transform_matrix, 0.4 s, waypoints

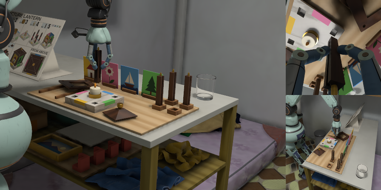R 469 54 919, 1 1 -100, 100 4 1, 17, tips 0 -16 146, 15 9 146, -14 8 147. Base. Camera -636 -1018 1298, 76 58 -30, 62 -78 4
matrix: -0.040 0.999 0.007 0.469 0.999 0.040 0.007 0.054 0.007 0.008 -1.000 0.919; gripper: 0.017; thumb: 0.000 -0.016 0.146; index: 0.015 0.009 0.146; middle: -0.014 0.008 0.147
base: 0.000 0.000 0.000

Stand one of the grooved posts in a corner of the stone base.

matrix: 0.013 1.000 0.008 0.466 1.000 -0.013 0.007 0.064 0.007 0.008 -1.000 0.893; gripper: 0.002; thumb: 0.000 -0.011 0.144; index: 0.005 0.005 0.142; middle: -0.003 0.003 0.141
